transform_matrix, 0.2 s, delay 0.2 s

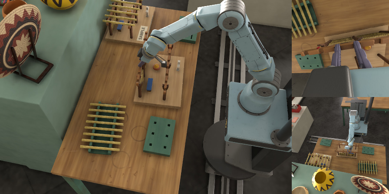R 653 -21 208, 42 3 -91, 6 -100 0, 31. Base. Camera 459 825 1294, 10 -52 -85, -98 -19 0
matrix: 0.904 0.065 0.422 0.653 0.058 -0.998 0.029 -0.021 0.423 -0.002 -0.906 0.208; gripper: 0.031
base: 0.000 0.000 0.000

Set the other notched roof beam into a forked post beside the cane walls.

matrix: 0.905 0.056 0.422 0.648 0.050 -0.998 0.026 -0.019 0.423 -0.002 -0.906 0.199; gripper: 0.000
